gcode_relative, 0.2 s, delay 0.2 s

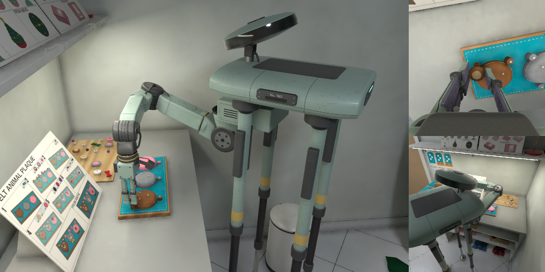R 397 381 75, 0 0 -100, 47 -88 0, 32. Base. Camera -307 1060 752, 47 -77 -43, -85 -52 1

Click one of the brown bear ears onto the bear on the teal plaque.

G91 G1 X0.0 Y0.0 Z0.0 A0.0 B0.0 C0.0 S22.8
